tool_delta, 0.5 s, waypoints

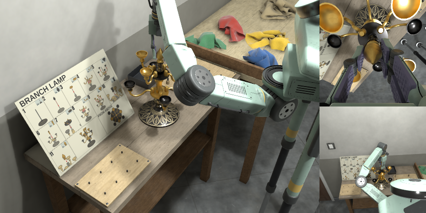R 14 695 1134, 0 100 0, 100 0 -1, 28. Base. Camera 981, 1 64 77, 100 -2 0

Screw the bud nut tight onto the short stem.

R500502500500500618495 B500500500
